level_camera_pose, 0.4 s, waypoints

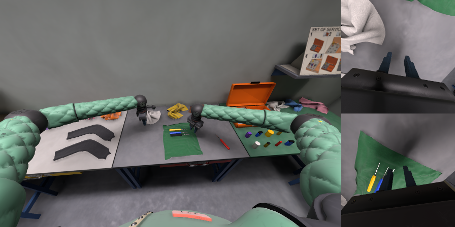R 176 711 542, 0 100 0, 71 0 -70, 29. L -204 684 600, 0 100 -1, 8 -1 -100, 35. Base. Head -5 44. Camera 1582, 0 70 71, 100 0 0
R544678386500600500571500430029 L449671400500600499508499400035 B500500500 E500500

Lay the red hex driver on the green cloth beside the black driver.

R564677378501600500591500459029
